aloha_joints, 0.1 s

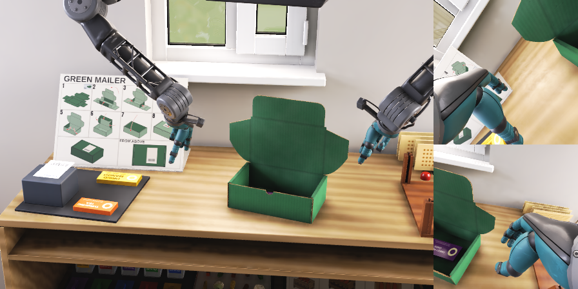R joints -64 72 -52 114 83 57 -19, -53 -278 204, 3 37 -93, 100 -7 0, 40, tips 15 20 124, 24 74 125, 6 74 125, -10 40 66. L joints -37 51 -75 109 -65 -79 109, -35 245 130, 0 23 -97, -100 -4 -1, 92, tips 15 8 124, 24 -98 127, 6 -101 125, -10 -40 66. Torso joints 695. Base. Camera -1631 -410 867, 88 30 -38, 32 -95 1
[-0.639, 0.892, -1.305, 1.896, -1.135, -1.373, 1.908, 0.96, 0.015, 0.008, 0.124, 0.024, -0.098, 0.127, 0.006, -0.101, 0.125, -0.010, -0.040, 0.066, -1.121, 1.255, -0.903, 1.997, 1.457, 0.987, -0.337, 0.41, 0.015, 0.020, 0.124, 0.024, 0.074, 0.125, 0.006, 0.074, 0.125, -0.010, 0.040, 0.066, 0.695, 0.000, 0.000, 0.000]

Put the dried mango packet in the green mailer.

[-0.658, 1.027, -1.285, 1.893, -1.124, -1.341, 2.052, 0.97, 0.015, 0.008, 0.124, 0.024, -0.101, 0.126, 0.006, -0.101, 0.125, -0.010, -0.040, 0.066, -1.121, 1.254, -0.902, 1.997, 1.458, 0.987, -0.339, 0.41, 0.015, 0.020, 0.124, 0.024, 0.074, 0.125, 0.006, 0.074, 0.125, -0.010, 0.040, 0.066, 0.695, 0.000, 0.000, 0.000]
